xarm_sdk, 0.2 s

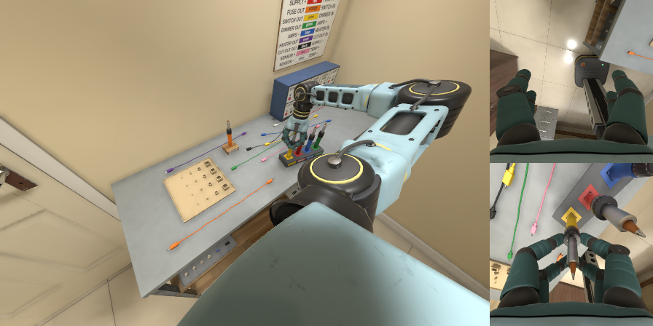R 263 -596 133, -3 9 -100, -96 -27 1, 16, tips 18 -15 130, 19 17 130, -19 5 127, -19 -5 127. L 391 268 328, 0 0 -100, 0 -100 0, 112, tips 19 66 131, 19 -66 131, -19 -66 131, -19 66 131. Base. Head -52 50. Camera 100 -62 620, 40 -51 -76, -78 -62 0
right.set_servo_cartesian([263.4, -596.5, 133.4, 179.7, 5.7, -74.5])
right.set_gripper_position(121)
right.move_thumb(18.3, -15.0, 129.7)
right.move_index(18.6, 17.1, 130.3)
right.move_middle(-18.6, 4.9, 127.4)
right.move_ring(-18.6, -4.6, 127.3)
left.set_servo_cartesian([390.7, 268.3, 327.6, -180.0, 0.1, 0.0])
left.set_gripper_position(850)
left.move_thumb(18.6, 66.1, 131.0)
left.move_index(18.6, -66.1, 131.0)
left.move_middle(-18.6, -66.1, 131.0)
left.move_ring(-18.6, 66.1, 131.0)
base.move(0.0, 0.0, 0.0)
head.move(-51.6, 49.5)

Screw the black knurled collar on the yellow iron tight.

right.set_servo_cartesian([273.2, -597.2, 133.6, 179.8, 5.6, -108.0])
right.set_gripper_position(6)
right.move_thumb(18.5, 11.5, 115.0)
right.move_index(18.6, -22.5, 104.1)
right.move_middle(-18.6, -24.4, 104.2)
right.move_ring(-18.6, 24.0, 105.2)
left.set_servo_cartesian([390.6, 268.6, 327.6, -180.0, 0.2, 0.0])
base.move(0.0, -0.1, 0.0)
head.move(-51.5, 49.5)
